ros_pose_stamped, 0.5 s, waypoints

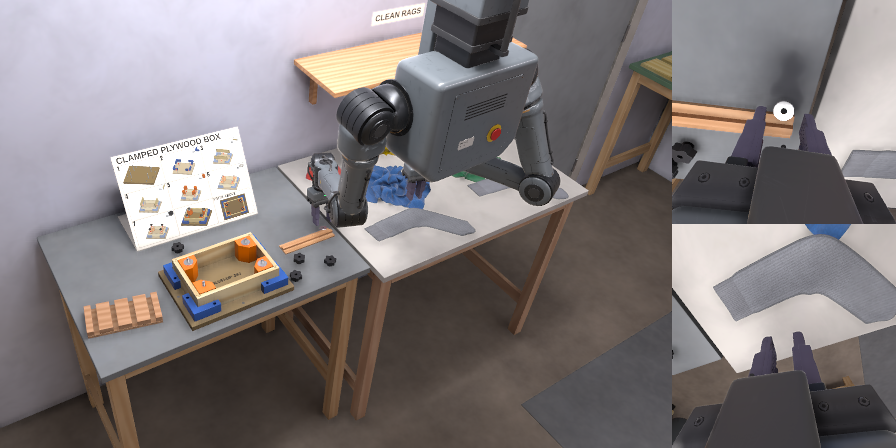R 230 -180 167, 0 0 -100, -23 -97 0, 22. L 399 55 41, -13 1 -99, -11 -99 0, 41. Base. Camera -902 1095 1420, 59 -50 -64, -59 -80 8
right_pose: {position: {x: 0.2304, y: -0.1801, z: 0.1670}, orientation: {x: -0.993, y: 0.114, z: -0.002, w: 0.000}}
right_gripper: {position: 0.0222}
left_pose: {position: {x: 0.3986, y: 0.0550, z: 0.0413}, orientation: {x: -0.997, y: 0.053, z: 0.063, w: 0.001}}
left_gripper: {position: 0.0411}
base: {forward: 0.0000, left: 0.0000, turn_left: 0.000}

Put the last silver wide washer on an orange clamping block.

right_pose: {position: {x: 0.2308, y: -0.1802, z: 0.1668}, orientation: {x: -0.993, y: 0.114, z: -0.002, w: 0.000}}
left_pose: {position: {x: 0.3945, y: 0.0558, z: 0.0422}, orientation: {x: -0.989, y: 0.027, z: 0.142, w: 0.004}}
base: {forward: 0.0000, left: 0.0002, turn_left: 0.000}
